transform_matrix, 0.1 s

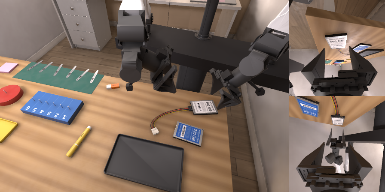R 412 -26 146, -35 79 -50, -91 -41 0, 75. L 332 145 52, 28 -53 -80, 89 46 0, 75. Camera 807 61 530, -59 -29 -75, -43 90 -2
right matrix: 0.202 -0.914 -0.352 0.412 -0.453 -0.405 0.794 -0.026 -0.869 -0.001 -0.496 0.146; gripper: 0.075
left matrix: -0.366 0.888 0.280 0.332 0.711 0.460 -0.531 0.145 -0.600 0.005 -0.800 0.052; gripper: 0.075

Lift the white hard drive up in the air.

right matrix: 0.242 -0.892 -0.383 0.415 -0.418 -0.451 0.789 -0.015 -0.876 -0.031 -0.481 0.143
left matrix: -0.366 0.888 0.280 0.332 0.711 0.460 -0.531 0.145 -0.600 0.005 -0.800 0.045
